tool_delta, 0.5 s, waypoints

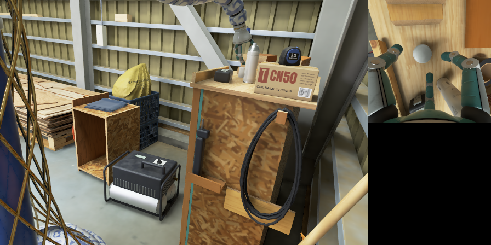R 326 85 1252, 39 91 18, 42 0 -91, 77, tips 0 -67 147, 31 18 146, -31 18 147. Camera 1201, 3 34 94, 100 -8 0

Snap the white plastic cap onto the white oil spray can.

R489505547500500500499t500500501i500500501m500500500
